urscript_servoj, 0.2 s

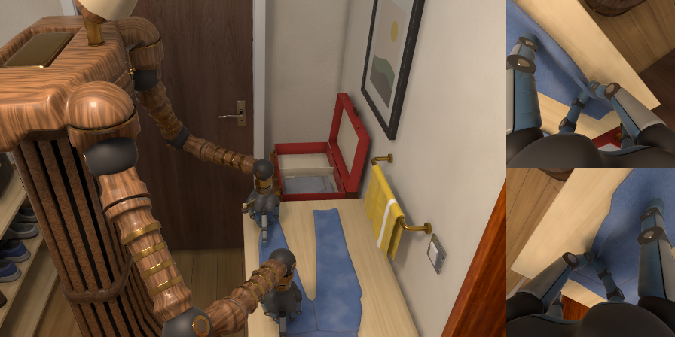R joints 66 55 -121 105 46 -76 56, 509 -240 77, 0 0 -100, 100 -1 0, 0, tips 0 -2 177, 124 0 174, 0 18 176, -127 0 172. L joints 85 32 -115 108 29 -93 35, 486 230 79, 0 0 -100, -100 2 0, 0, tips 0 6 180, 120 0 176, 0 -13 177, -119 0 175. Torso joints 549. Base. Camera 381 -1128 1341, 4 81 -58, 100 -5 -1
servoj([1.1459, 0.9515, -2.1046, 1.8393, 0.8042, -1.3197, 0.9809]) # right
rq_move(255) # right
set_thumb([0.000, -0.002, 0.177]) # right
set_index([0.124, 0.000, 0.174]) # right
set_middle([0.000, 0.018, 0.176]) # right
set_ring([-0.127, 0.000, 0.172]) # right
servoj([1.4762, 0.5606, -2.0130, 1.8887, 0.5052, -1.6170, 0.6142]) # left
rq_move(255) # left
set_thumb([0.000, 0.006, 0.180]) # left
set_index([0.120, 0.000, 0.176]) # left
set_middle([0.000, -0.013, 0.177]) # left
set_ring([-0.119, 0.000, 0.175]) # left
set_torso([0.549])
set_base([0.000, 0.000, 0.0000])

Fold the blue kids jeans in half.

servoj([1.1443, 0.9507, -2.1045, 1.8353, 0.8048, -1.3196, 0.9800]) # right
set_thumb([0.000, 0.018, 0.163]) # right
set_index([0.129, 0.000, 0.170]) # right
set_middle([0.000, -0.008, 0.160]) # right
set_ring([-0.129, 0.000, 0.171]) # right
servoj([1.4760, 0.5595, -2.0148, 1.8842, 0.5035, -1.6134, 0.6139]) # left
set_thumb([0.000, -0.018, 0.163]) # left
set_index([0.117, 0.000, 0.177]) # left
set_middle([0.000, 0.017, 0.157]) # left
set_ring([-0.116, 0.000, 0.177]) # left
set_base([0.000, 0.000, -0.0001])
